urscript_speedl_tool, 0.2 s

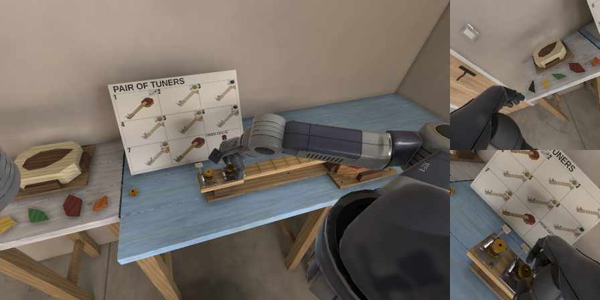R 17 471 417, 0 100 0, -46 0 89, 18, tips 17 24 106, 17 70 107, 6 43 74, -10 40 66, -21 39 60. L -537 302 43, 0 100 0, 53 0 -85, 96, tips 15 12 123, 21 -106 124, 4 -106 125, -13 -107 122, -28 -104 102. Base. Camera 1369, 0 68 73, 100 0 0

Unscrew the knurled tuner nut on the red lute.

speedl(in_tool([-0.002, -0.004, -0.001, -0.01, 0.03, 1.97]), a=5) # right
rq_move(217) # right
set_thumb([-0.001, 0.016, 0.000]) # right
set_index([0.001, -0.012, 0.002]) # right
set_middle([0.000, 0.000, 0.000]) # right
set_ring([0.000, 0.000, 0.000]) # right
set_little([0.000, 0.000, 0.000]) # right
speedl(in_tool([0.002, 0.000, -0.001, 0.00, 0.00, 0.00]), a=5) # left
rq_move(0) # left
set_thumb([0.000, 0.000, 0.000]) # left
set_index([0.000, 0.000, 0.000]) # left
set_middle([0.000, 0.000, 0.000]) # left
set_ring([0.000, 0.000, 0.000]) # left
set_little([0.000, 0.000, 0.000]) # left
set_base([0.000, 0.000, 0.00])
